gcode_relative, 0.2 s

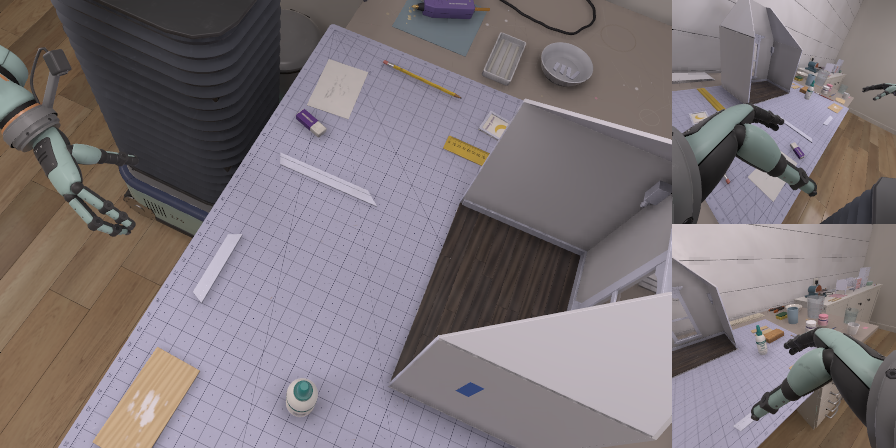R 264 -484 213, 68 37 -64, 52 -85 6, 81, tips 13 -10 103, 18 89 104, 3 89 105. L 336 48 202, -46 -72 -51, -86 51 5, 81, tips 13 10 103, 18 -89 104, 3 -89 105. Camera 595 -707 834, -11 44 -89, 90 42 10

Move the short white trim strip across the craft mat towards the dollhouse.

T1 G91 G1 X0.0 Y0.0 Z-0.6 A0.0 B0.0 C0.0 S71.5
T1 M100 (index) -4.0 0.0 0.0
T1 M100 (middle) 0.0 -36.2 -12.0
T2 G91 G1 X-0.1 Y-0.1 Z0.5
